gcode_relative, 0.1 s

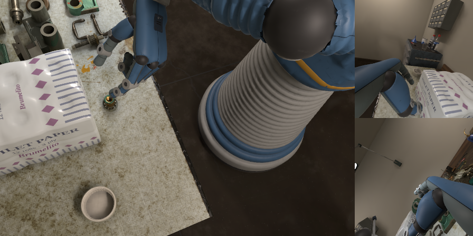R 549 -439 226, 49 86 15, 83 -51 21, 154, tips 26 -17 196, 37 167 199, 7 168 200, -22 168 194. L 741 -25 169, 71 6 -70, 8 -100 1, 48, tips 26 -24 198, 26 -126 200, 11 -70 119, -18 -65 107. Camera 801 394 909, -23 -31 -92, -92 37 11

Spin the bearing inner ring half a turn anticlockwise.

M2
